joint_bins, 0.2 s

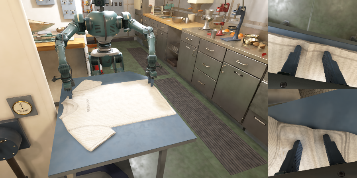R joints 79 28 -112 36 -73 66 -84, 603 -343 834, 0 0 -100, -100 -1 0, 41. L joints 83 24 -119 44 -70 63 -72, 601 274 835, 1 -1 -100, 100 1 1, 41. Torso joints 444. Base. Camera 1674 -176 1490, -82 23 -52, 28 96 0

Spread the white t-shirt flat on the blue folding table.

128 128 128 128 128 128 128 94 128 128 128 128 128 128 128 92 128 128 128 128
